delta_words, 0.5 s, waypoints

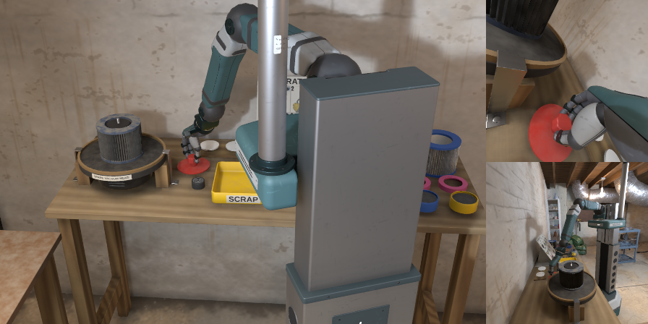R -178 926 1687, 0 100 -1, -54 1 84, 27, tips 14 26 124, 25 68 125, 5 67 125. Camera 968, -1 49 87, 100 2 0

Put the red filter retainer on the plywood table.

R down 8 tipaway 0 close 15t504528491i498484495m501485494
